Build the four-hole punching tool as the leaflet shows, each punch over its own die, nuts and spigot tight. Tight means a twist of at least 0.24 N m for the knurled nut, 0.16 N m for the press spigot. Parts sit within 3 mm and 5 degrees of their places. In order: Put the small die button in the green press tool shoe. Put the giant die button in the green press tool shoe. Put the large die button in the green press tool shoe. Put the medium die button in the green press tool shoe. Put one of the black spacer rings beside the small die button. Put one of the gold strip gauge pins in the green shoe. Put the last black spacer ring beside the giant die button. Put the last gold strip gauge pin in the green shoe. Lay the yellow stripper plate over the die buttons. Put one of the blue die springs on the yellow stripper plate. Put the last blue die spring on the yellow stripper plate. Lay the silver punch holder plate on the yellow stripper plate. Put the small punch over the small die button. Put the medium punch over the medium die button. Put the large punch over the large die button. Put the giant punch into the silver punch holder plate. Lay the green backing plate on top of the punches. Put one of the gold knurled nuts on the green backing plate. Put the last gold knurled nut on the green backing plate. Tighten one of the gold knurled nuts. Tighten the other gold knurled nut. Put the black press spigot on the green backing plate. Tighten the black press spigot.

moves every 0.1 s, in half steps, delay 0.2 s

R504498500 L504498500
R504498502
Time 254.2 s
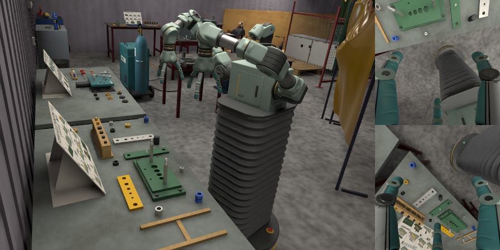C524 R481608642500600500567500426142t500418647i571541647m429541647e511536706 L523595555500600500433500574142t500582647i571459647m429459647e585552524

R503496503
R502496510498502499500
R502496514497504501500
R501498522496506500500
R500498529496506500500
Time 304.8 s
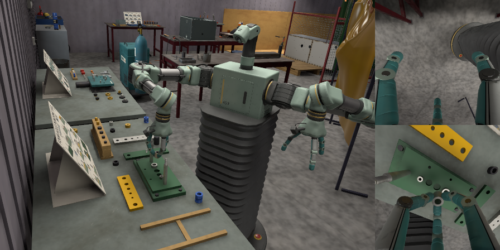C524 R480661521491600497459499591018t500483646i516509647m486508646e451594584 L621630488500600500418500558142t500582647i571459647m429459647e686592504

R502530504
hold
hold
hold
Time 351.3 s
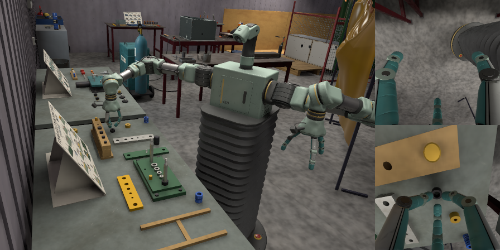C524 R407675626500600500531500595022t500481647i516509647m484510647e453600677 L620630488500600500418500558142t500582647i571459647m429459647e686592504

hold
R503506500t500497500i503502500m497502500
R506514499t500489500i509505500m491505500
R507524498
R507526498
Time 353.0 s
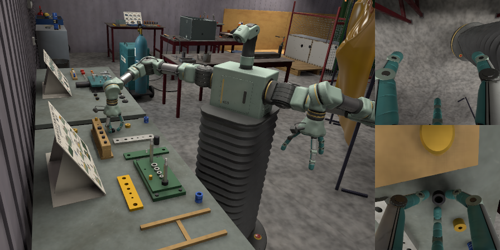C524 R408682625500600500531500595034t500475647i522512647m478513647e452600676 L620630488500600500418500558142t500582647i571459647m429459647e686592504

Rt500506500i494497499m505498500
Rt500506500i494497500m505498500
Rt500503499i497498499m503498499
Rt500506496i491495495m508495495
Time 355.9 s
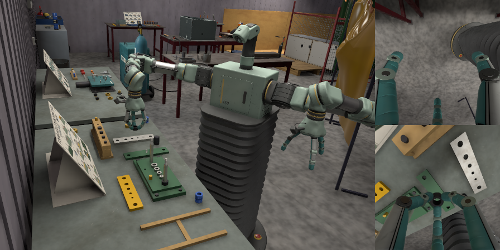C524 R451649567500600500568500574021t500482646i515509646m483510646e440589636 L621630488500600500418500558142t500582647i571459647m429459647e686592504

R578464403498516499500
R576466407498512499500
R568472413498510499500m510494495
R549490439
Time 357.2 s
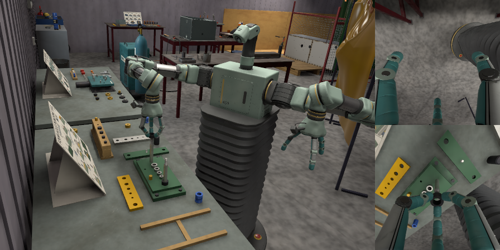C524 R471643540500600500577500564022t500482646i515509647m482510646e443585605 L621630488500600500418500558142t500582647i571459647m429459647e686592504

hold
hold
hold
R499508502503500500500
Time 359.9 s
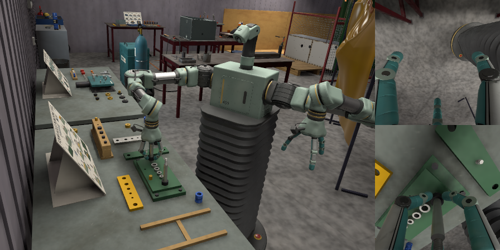C524 R471671540500600502579499562027t500479646i517510647m480511647e443602602 L621630488500600500418500558142t500582647i571459647m429459647e686592504

R500482503t500497500m499501500
R500464503
R499434502
R499410504
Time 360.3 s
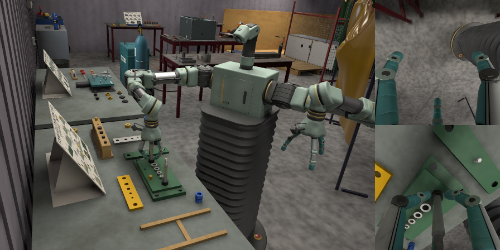C524 R471669540500600502580499559034t500475647i522513647m478513647e443601602 L621630488500600500418500558142t500582647i571459647m429459647e686592504

R500390503
R499382504
R490382513
R475392529
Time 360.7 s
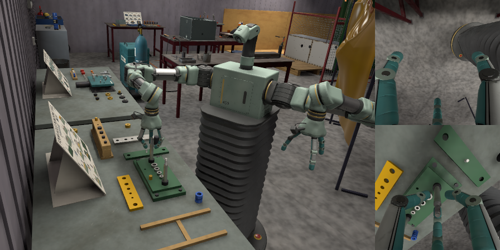C524 R471651540500600502580499559035t500475647i522513647m478513647e443590603 L621630488500600500418500558142t500582647i571459647m429459647e686592504

R448424556500502500500
R421460578500504500500
R406496592500506500500
R404512593500506500500
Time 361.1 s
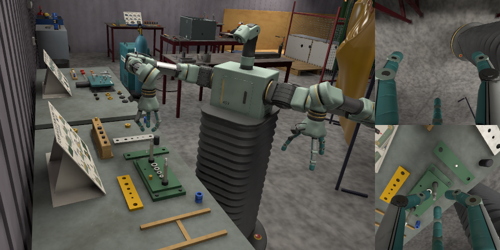C524 R463637547500600502581499559035t500475647i522513647m478513647e442582614 L621630488500600500418500558142t500582647i571459647m429459647e686592504

R407514590500506500500
R409510587500506500500
R408512588500508500500
R408516591500508500500
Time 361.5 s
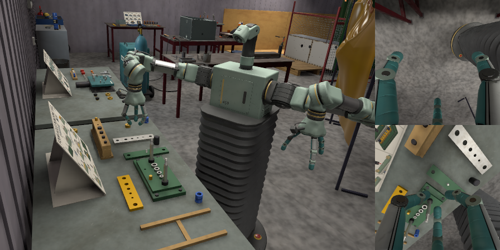C524 R446639563500600502583499556035t500475647i522513647m478513647e440584632 L621630488500600500418500558142t500582647i571459647m429459647e686592504

R408520591499508502500
R408520591499508502500
R408520588499510502500
R406520584499510502500
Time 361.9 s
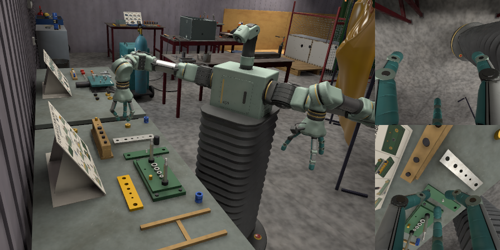C524 R430642579501600501586499551035t500475647i522513647m478513647e442588648 L621630488500600500418500558142t500582647i571459647m429459647e686592504

R408518586499508502500
R409516587502508501500
R408514588502508501500
R408514588500508500500
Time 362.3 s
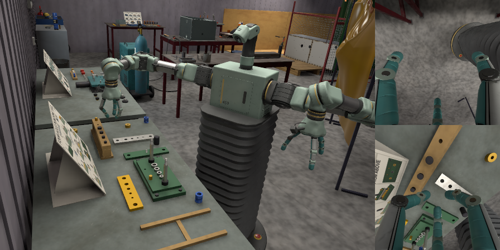C524 R413646594500600500588499547035t500475647i522513647m478513647e444591657 L621630488500600500418500558142t500582647i571459647m429459647e686592504

R410514590499506502500
R414514588
R417516583500504503500e499496494
R425522576
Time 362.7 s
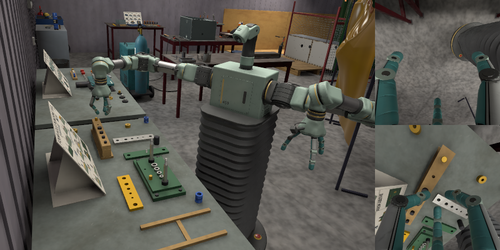C524 R396649610501600500590499543035t500475647i522513647m478513647e445593661 L620630488500600500418500558142t500582647i571459647m429459647e686592504

R447526553
R471530528
R491520508
R500508503
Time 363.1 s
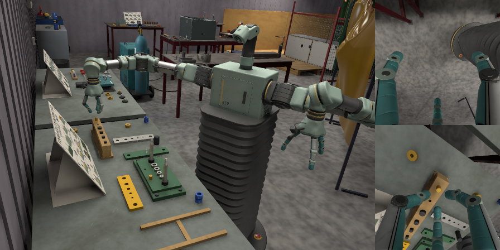C524 R386654621501600500591499542035t500475647i522513647m478513647e445593659 L620630488500600500418500558142t500582647i571459647m429459647e686592504

hold
hold
hold
hold
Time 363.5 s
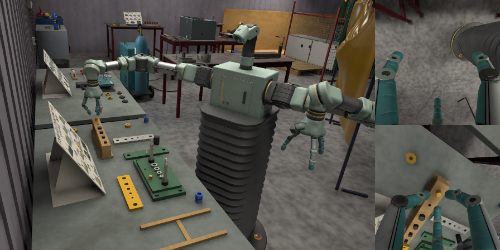C524 R385656621500600500591500542035t500475647i522513647m478513647e445594659 L620630488500600500418500558142t500582647i571459647m429459647e686592504

hold
hold
R506496499
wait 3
R506504499i500499500
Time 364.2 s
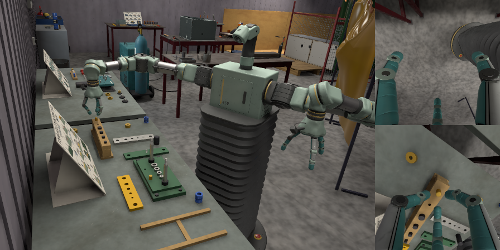C524 R386656621500600500591500542035t500475647i522513647m478513647e445594660 L620630488500600500418500558142t500582647i571459647m429459647e686592504

R508514499t500504499i495497498m505497498
R510528500t500502500i498499500m502499500
R510538500t500504499i495497498m505497498
R507538500t500499501i501501501m499501501
R504530501498500499500t500499501i501500501m499500501
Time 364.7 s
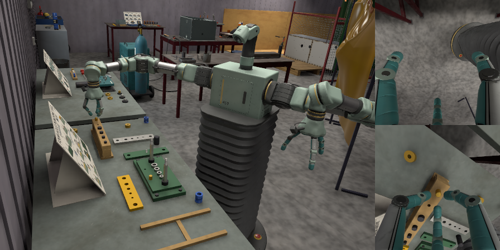C524 R387659620500600500591500542029t500477646i519511646m480511646e445595660 L620630488500600500418500558142t500582647i571459647m429459647e686592504

R502516501i502501501
hold
hold
R503498502
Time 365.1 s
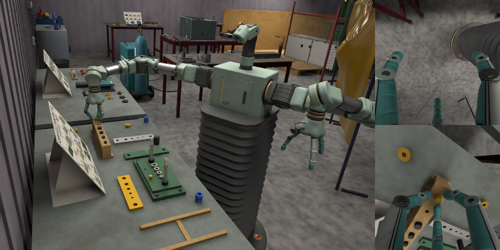C524 R387664620501600500591500542030t500477647i520511647m480511647e445596660 L620630488500600500418500558142t500582647i571459647m429459647e686592504

hold
Rt500505500i497498500m504498500
Rt500506500i496498500m505498500
Rt500506500i496498500m505497500
Rt500506500i496498500m505497500
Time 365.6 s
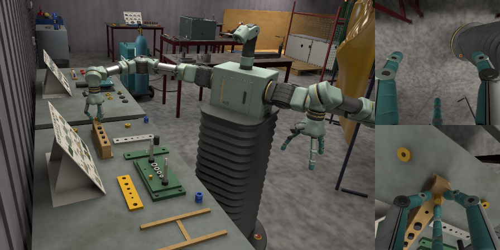C524 R387665620501600500591500542025t500480647i518510647m482510647e445596660 L620630488500600500418500558142t500582647i571459647m429459647e686592504

Rt500506500i496498500m505497500
Rt500506500i496498500m505497500
Rt500502499i496497500m505497499
Ri500499500m505497500
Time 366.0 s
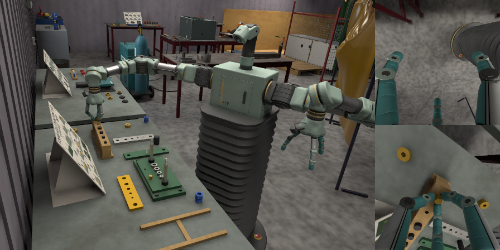C524 R387665620501600500591500542013t500487648i514508647m488507647e445596660 L620630488500600500418500558142t500582647i571459647m429459647e686592504

Rt500504498i497498498m503499498
Rt500509497i493496496m507496496
Rt500510496i489494494m509495494
hold
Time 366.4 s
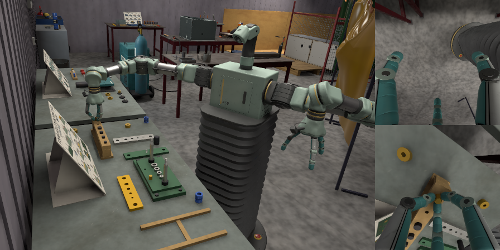C524 R387665620500600500591500542011t500487647i514508647m490506647e445596660 L620630488500600500418500558142t500582647i571459647m429459647e686592504

hold
R502480501
R504462498
R520442480
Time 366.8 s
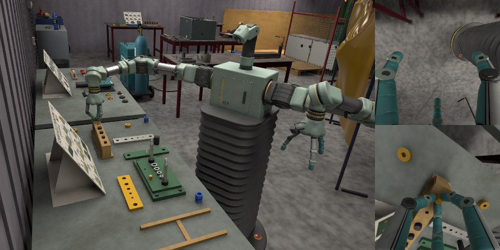C524 R387664620501600500591500542010t500488647i513508647m490506646e445596660 L620630488500600500418500558142t500582647i571459647m429459647e686592504

R541434459500498500500
R565448434
R582470414500496500500
R592494402500494500500
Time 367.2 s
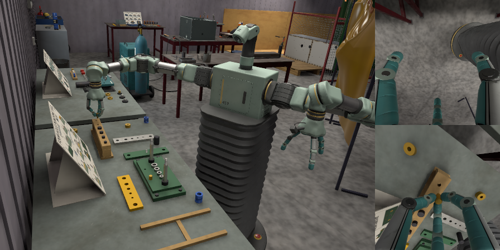C524 R392655614500600500591500542010t500488647i513508647m490506646e445594661 L620630488500600500418500558142t500582647i571459647m429459647e686592504

R594504398500492500500
R593508397500490500500t500509496i489492494m509495495
R592508399500490500500t500510495i488492493m510494494
R589508399498490499500t500511495i487491492m512493493e483490437
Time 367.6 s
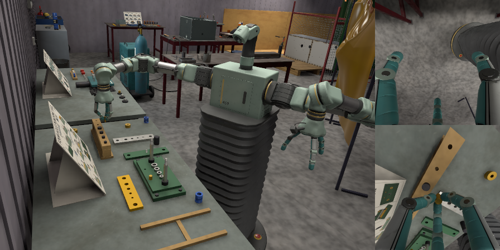C524 R408655596500600500589500546010t500488647i513508647m490506646e444594657 L620630488500600500418500558142t500582647i571459647m429459647e686592503

R587508398498490499500
R587510398498490499500
R586510399500488500500i487491493m511493493
R582508399500488500500
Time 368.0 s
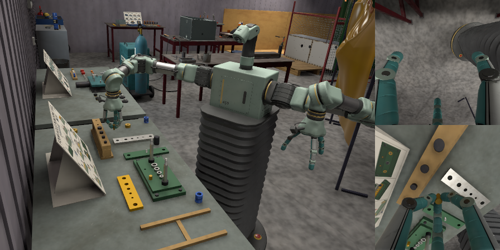C524 R424657578500600500586500552009t500489647i513508646m491506646e441592646 L621630488500600500418500558142t500582647i571459647m429459647e686592504

R580506400500488500500
R580504400498490499500
R583506400498490499500
R587508398498490499500t501507497i491493495m507496496
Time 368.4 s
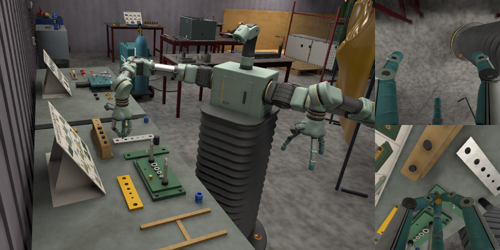C524 R438658559500600501582500558009t500489647i513508647m491506646e439592629 L621630488500600500418500558142t500582647i571459647m429459647e686592504

R590512398498492499500
R591516396500492500500i490493494
R592518399
R583528407500496500500e532518391
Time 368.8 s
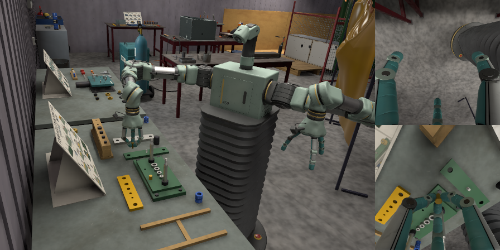C524 R454661540500600501578500562010t500488647i513508647m490506646e441594609 L621630488500600500418500558142t500582647i571459647m429459647e686592504

R569538422e533524407
R543544450497498500500e524526438
R518542476
R502528497t501509496m508495496
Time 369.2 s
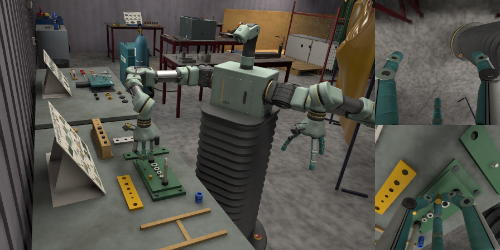C524 R467667525500600501577499564010t500488647i513508646m490506646e447597592 L621630488500600500418500558142t500582647i571459647m429459647e686592504

hold
hold
Rt501509496i489492494m508495495
Rt501509496
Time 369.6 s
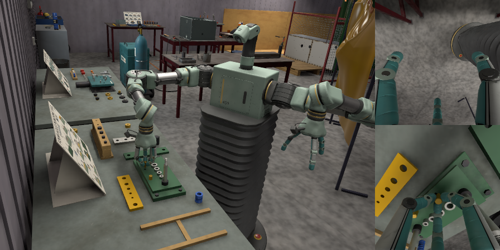C524 R467671524500600500577500564010t500488647i513508646m490506646e447599591 L621630488500600500418500558142t500582647i571459647m429459647e686592504

Rt501509496
R499498502t501509496
hold
hold
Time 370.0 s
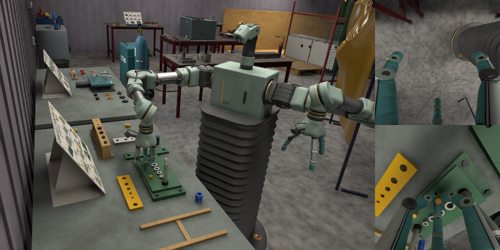C524 R467671524500600500577500564010t500488647i513508646m491506646e447599591 L621630488500600500418500558142t500582647i571459647m429459647e686592504

hold
hold
R499498504
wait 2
R499498502
R501500496499500502500
R503500492498500503500t501509495m507495496
R502500494
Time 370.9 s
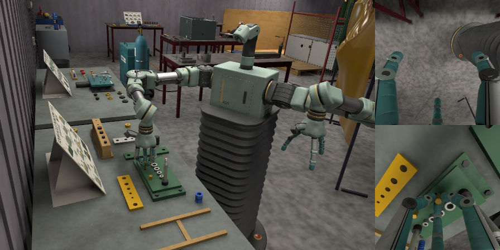C524 R467671524500600500577500564010t500488647i513508646m491506646e447600591 L621630488500600500418500558142t500582647i571459647m429459647e686592504

hold
R500500503
R500502503
R502504501
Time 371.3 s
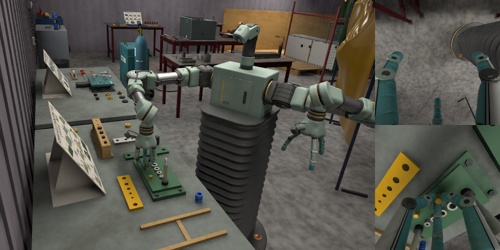C524 R467672523498600499577502564010t500488647i513508646m490506646e447600590 L621630488500600500418500558142t500582647i571459647m429459647e686592504

R500504500
R500504500t501509496i488491493m507496496
R500504500
R500506503
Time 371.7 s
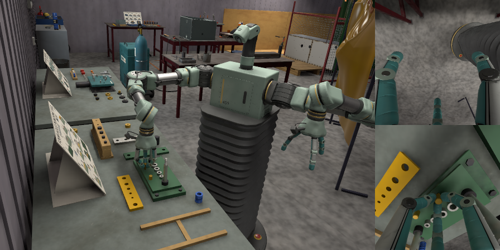C524 R467673523498600499577502564010t500488647i513508646m490506646e448601590 L621630488500600500418500558142t500582647i571459647m429459647e686592504

R500506503
R500506503
R499504502t501510495m507495496
Rt501510495m508495496
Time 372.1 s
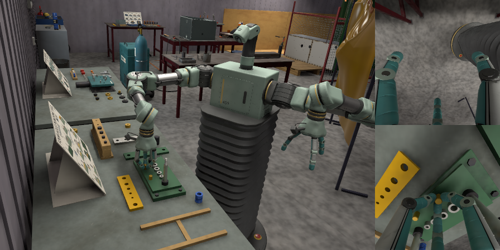C524 R467674523498600499577502564010t500488647i513508646m490506646e448601589 L621630488500600500418500558142t500582647i571459647m429459647e686592504

Rt501510495
Rt501510495i487491493
Rt501510495
Rt501510495m509495495
Rt501507497i491493495m506496497
R502498501500502500500t500502499i497498499m502499499
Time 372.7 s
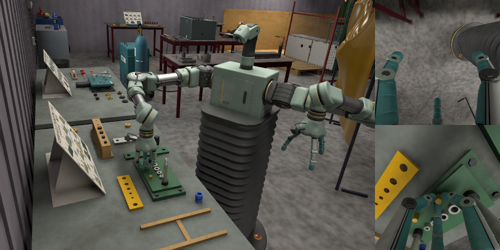C524 R467675522498600499577502564009t500489647i513508646m490506646e448602589 L621630488500600500418500558142t500582647i571459647m429459647e686592504

R502498501500504500500t500499500i501500500m499500500
R500498503500506500500t500498500i502501500m498501500
R500498503500506500500t500497500i503502500m497502500
R500498503500506500500t500495500i503502500m495503500
